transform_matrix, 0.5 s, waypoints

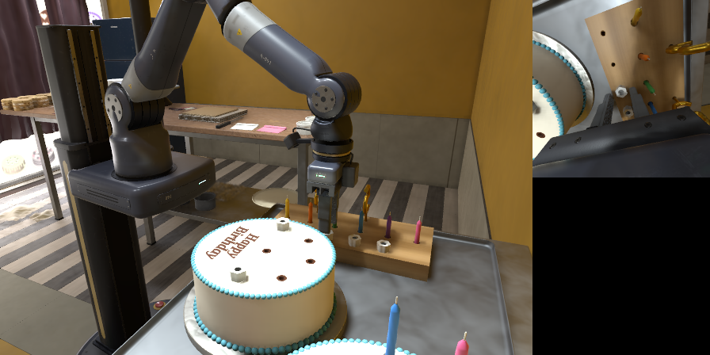R 590 -28 70, -1 0 -100, -13 99 0, 32. Base. Camera 825 -585 378, -52 78 -35, 84 54 -2
matrix: -0.992 -0.127 -0.010 0.590 -0.127 0.992 -0.004 -0.028 0.010 -0.003 -1.000 0.070; gripper: 0.032
base: 0.000 0.000 0.000

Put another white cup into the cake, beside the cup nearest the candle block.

matrix: -0.992 -0.127 -0.005 0.589 -0.127 0.992 -0.011 -0.029 0.007 -0.010 -1.000 0.052; gripper: 0.017
